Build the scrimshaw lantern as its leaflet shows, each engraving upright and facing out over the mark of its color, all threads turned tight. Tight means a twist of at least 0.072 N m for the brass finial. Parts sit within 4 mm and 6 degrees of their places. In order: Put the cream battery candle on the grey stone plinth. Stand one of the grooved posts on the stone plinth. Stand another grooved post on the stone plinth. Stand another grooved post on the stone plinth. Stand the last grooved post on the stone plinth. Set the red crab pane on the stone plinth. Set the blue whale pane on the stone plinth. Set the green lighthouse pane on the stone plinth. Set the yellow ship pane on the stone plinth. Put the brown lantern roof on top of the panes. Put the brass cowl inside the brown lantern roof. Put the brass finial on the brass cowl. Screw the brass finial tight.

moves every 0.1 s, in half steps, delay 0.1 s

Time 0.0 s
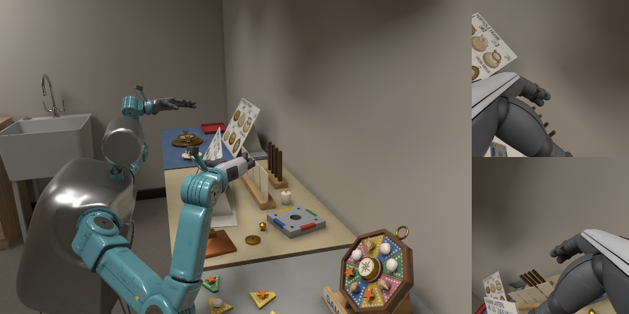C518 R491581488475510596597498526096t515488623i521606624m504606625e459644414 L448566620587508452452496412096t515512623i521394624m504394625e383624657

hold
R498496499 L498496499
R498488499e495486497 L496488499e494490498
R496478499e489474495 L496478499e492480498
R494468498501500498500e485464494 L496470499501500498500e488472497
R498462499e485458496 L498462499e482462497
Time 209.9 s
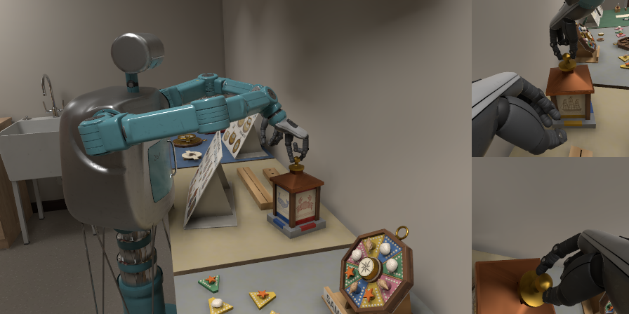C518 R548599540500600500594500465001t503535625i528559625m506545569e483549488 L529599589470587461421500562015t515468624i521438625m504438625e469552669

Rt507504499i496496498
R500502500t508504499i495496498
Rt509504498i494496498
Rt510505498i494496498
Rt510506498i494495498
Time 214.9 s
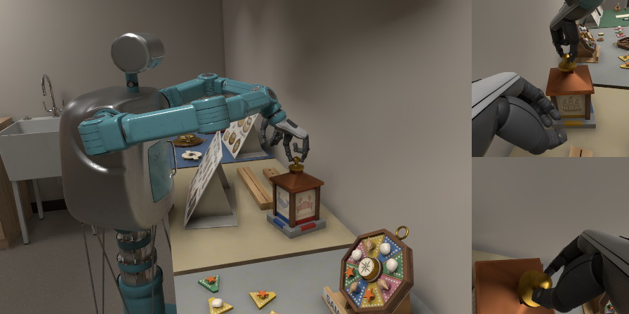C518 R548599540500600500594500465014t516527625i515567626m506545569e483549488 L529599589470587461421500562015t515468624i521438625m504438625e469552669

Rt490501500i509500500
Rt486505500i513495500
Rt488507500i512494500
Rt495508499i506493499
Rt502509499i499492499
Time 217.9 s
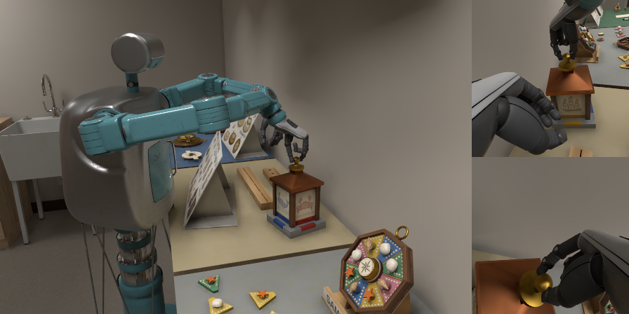C518 R549599540500600500594500465003t504534624i527560625m506545569e483549488 L529599589470587461421500562015t515468624i521438625m504438625e469552669

Rt509505499i494496498
Rt510506498i494495498
Rt509507498i494494498
Rt508507498i495493498
Rt507508498
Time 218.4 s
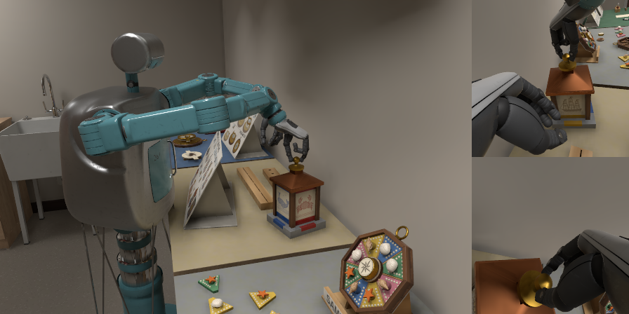C518 R549599539500600500594500465009t513530625i517564626m506545569e483549488 L529599589470587461421500562015t515468624i521438625m504438625e469552669

Rt503499500i498502500
Rt501496500i499505500
Ri500504500
Rt495498500i505502500
Rt489501500i511499500
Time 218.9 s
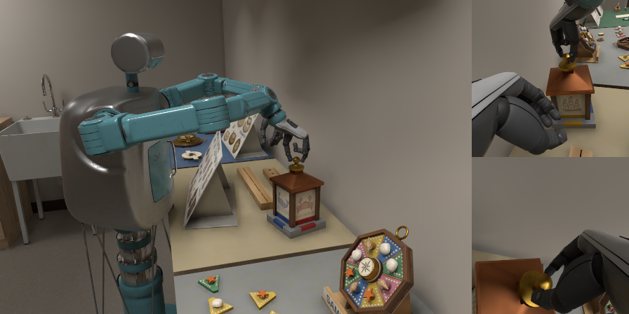C518 R548599540500600500594500465015t516526625i515568626m506545569e483549488 L529599589470587461421500562015t515468624i521438625m504438625e469552669

Rt485505500i513495500
Rt489507499i511493499
Rt496508499i504493499
Rt503509499i498492499
Rt506509499i495491498
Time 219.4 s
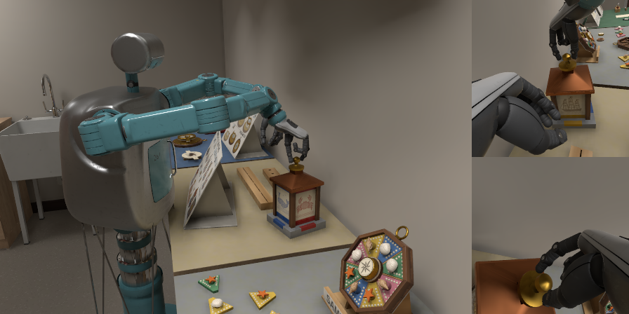C518 R548599540500600500594500465002t502535624i529560625m506545569e483549488 L529599589470587461421500562015t515468624i521438625m504438625e469552669

Rt507506500i496494499
Rt507505500i496495499
Rt508504499i496496498
R500502500t508504499i495496498
Rt509504499i494496498
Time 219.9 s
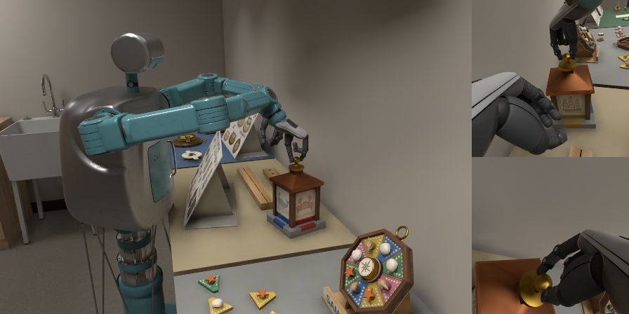C518 R548599540500600500594500465004t505534625i526560625m506545569e483549488 L529599589470587461421500562015t515468624i521438625m504438625e469552669

Rt510505498i494495498
Rt510506498i494494498
Rt509507498i495494498
Rt507508498i496493498
Rt503500500i497501500
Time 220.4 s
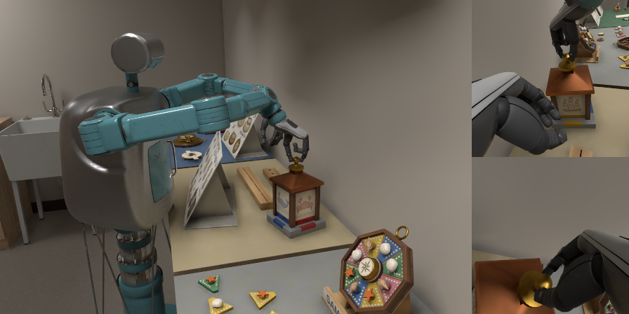C518 R548599539500600500594500465009t514530625i517564625m506545569e483549488 L529599589470587461421500562015t515468624i521438625m504438625e469552669

Rt502497500i499504500
Rt501496500i500505500
Rt497497500i503503500
Rt491500500i509500500
Rt486504500i513496500
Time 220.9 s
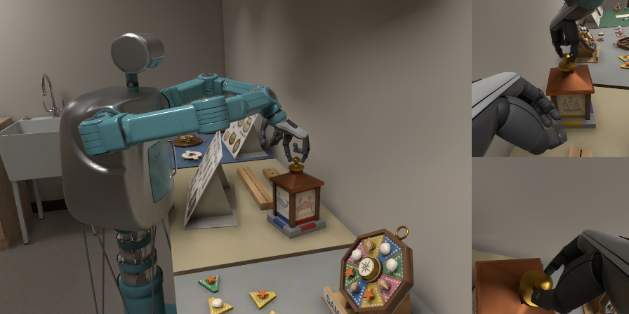C518 R548599540500600500594500465015t515526625i517568626m506545569e483549488 L529599589470587461421500562015t515468624i521438625m504438625e469552669

Rt486507500i512494500
Rt493507499i507493499
Rt501508499i500492499
Rt506509498i495491498
Rt507508499i495492498
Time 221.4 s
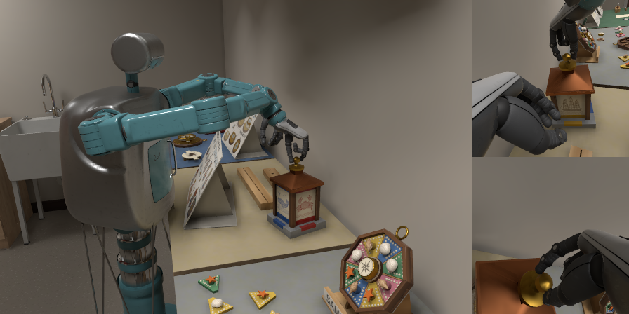C518 R548599540500600500594500465002t502535625i530559625m506545569e483549488 L529599589470587461421500562015t515468624i521438625m504438625e469552669

Rt507505500i496495499
Rt507504500
Rt508504499i496496498
Rt509504499i495496498
Rt510504498i494496498
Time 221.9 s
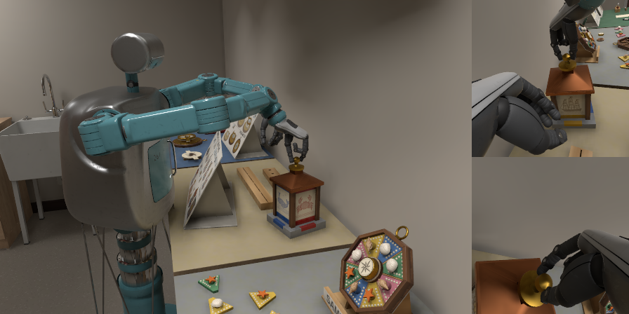C518 R548599540500600500594500465005t506533625i525561625m506545569e483549488 L529599589470587461421500562015t515468624i521438625m504438625e469552669

Rt509505498i493495498
Rt509507498i494494498
Rt508508498i495493498
hold
Rt502498500i498502500
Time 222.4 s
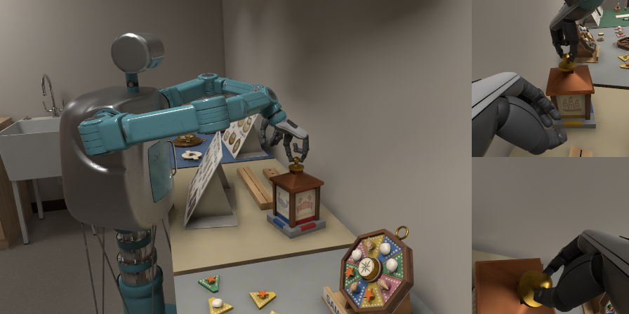C518 R548599539500600500594500465009t515530625i516564626m506545569e483549488 L529599589470587461421500562015t515468624i521438625m504438625e469552669

Rt501496500i499505500
Rt499496500i501505500
Rt494498500i507502500
Rt488502500i512498500
Rt486506499i514494499
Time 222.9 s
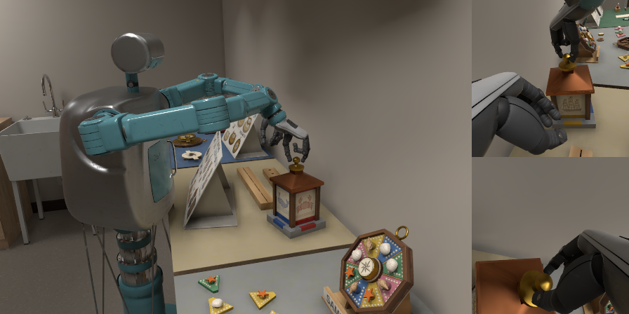C518 R548599540500600500594500465015t510526625i522568626m506545569e483549488 L529599589470587461421500562015t515468624i521438625m504438625e469552669

Rt490508499i509493499
Rt497508499i502493499
Rt504509500i497492499
Rt507509500i495491499
Rt507505500i496494499
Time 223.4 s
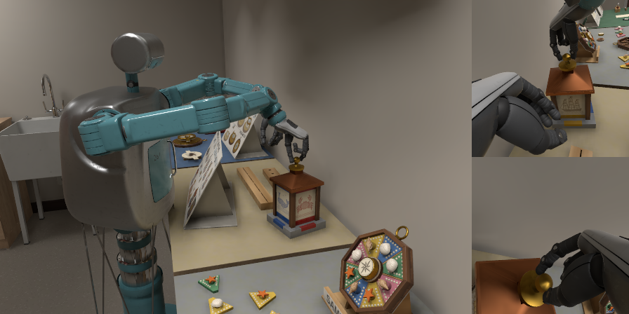C518 R548599540500600500594500465001t502535624i529559625m506545569e483549488 L529599589470587461421500562015t515468624i521438625m504438625e469552669

Rt507504499
Rt507504499i495496498
Rt508504499i494496498
Rt509504499i494496498
Rt510505498i494495498
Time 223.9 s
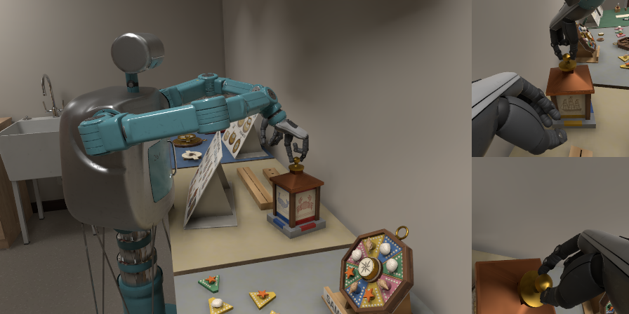C518 R549599540500600500594500465005t506533625i524561626m506545569e483549488 L529599589470587461421500562015t515468624i521438625m504438625e469552669

Rt510506498i494494498
Rt509508498
Rt507509498i497493498
Rt503500500i498501500
Rt502497500i499505500
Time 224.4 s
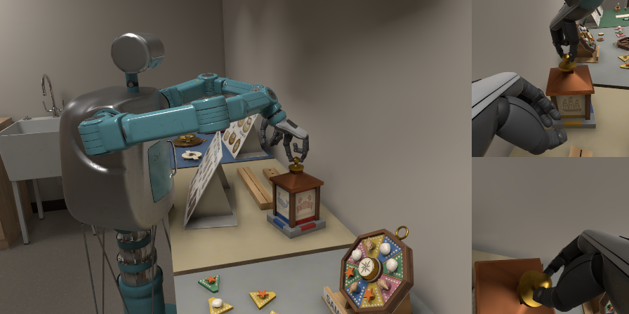C518 R548599539500600500594500465010t515529625i516564626m506545569e483549488 L529599589470587461421500562015t515468624i521438625m504438625e469552669

Rt500496499
Rt496497499i504503499
Rt490500500i510500500
Rt486505500i513496500
Rt487507500i512494500
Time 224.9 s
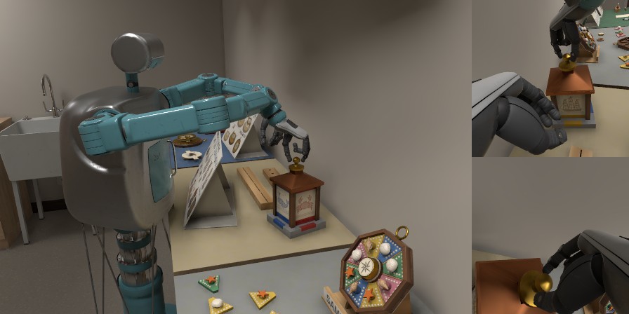C518 R548599540500600500594500465015t509526625i522568625m506545569e483549488 L529599589470587461421500562015t515468624i521438625m504438625e469552669

Rt494508500i505493500
Rt502508500i499492499
Rt507509499i495491498
Rt507506499i495493498
Rt506504500
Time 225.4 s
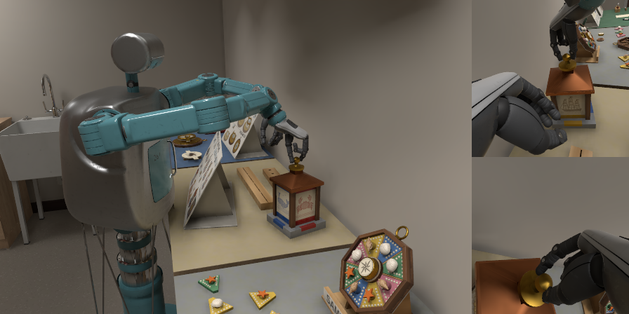C518 R548599540500600500594500465001t503536624i528559625m506545569e483549488 L529599589470587461421500562015t515468624i521438625m504438625e469552669

Rt507504499i496495498
Rt508504499i496496498
Rt509504498i495496498
Rt509505498i494495498
Rt509506498i493495498
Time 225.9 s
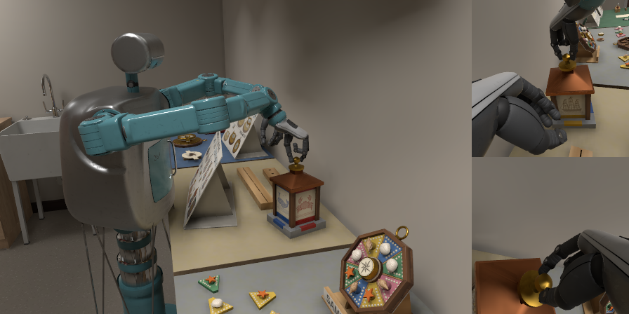C518 R548599540500600500594500465007t508531624i523562625m506545569e483549488 L529599589470587461421500562015t515468624i521438625m504438625e469552669

Rt509507498i494494498
Rt508508498
Rt504500500i497501500
Rt502498500i499503500
Rt501496500i499505500
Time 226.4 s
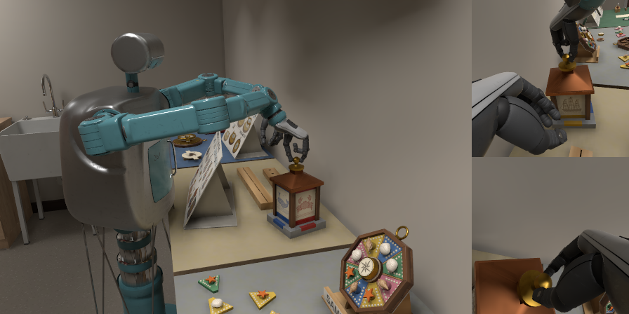C518 R548599539500600500594500465011t516529625i515565626m506545569e483549488 L529599589470587461421500562015t515468624i521438625m504438625e469552669

Rt498497500i502503500
Rt492499500i507501500
Rt487503500i512497500
Rt486507500i513494500
Rt491508499i508493499
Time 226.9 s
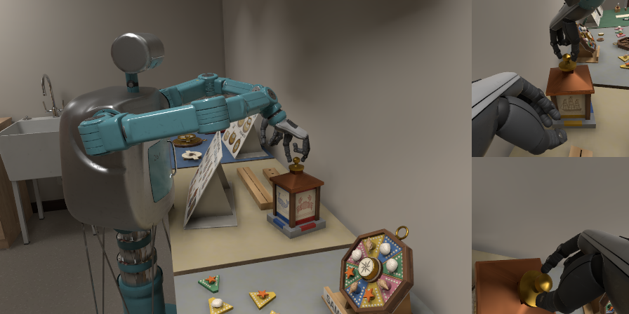C518 R548599540500600500594500465012t504528625i527565626m506545569e483549488 L529599589470587461421500562015t515468624i521438625m504438625e469552669

Rt499508499i502493499
Rt505509499i496492499
Rt507508499i495491498
Rt507505500i496494499
Rt507504500i496495499
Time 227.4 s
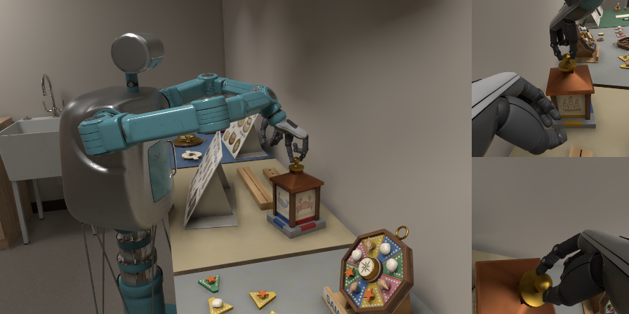C518 R548599540500600500594500465001t502536624i528559625m506545569e483549488 L529599589470587461421500562015t515468624i521438625m504438625e469552669

Rt508504499i496496498
Rt509504499i495496498
Rt509504498i494496497
Rt510505498i494495498
Rt510506498i494494498
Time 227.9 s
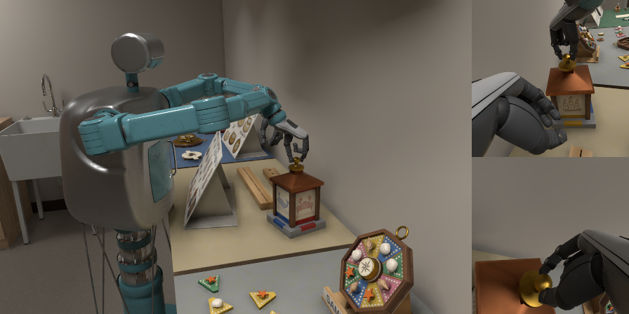C518 R548599540500600500594500465007t508531625i522563625m506545569e483549488 L529599589470587461421500562015t515468624i521438625m504438625e469552669

Rt509507498i495493498
hold
Rt502499500i498502500
Rt501496500i499505500
Rt500496500i501505500
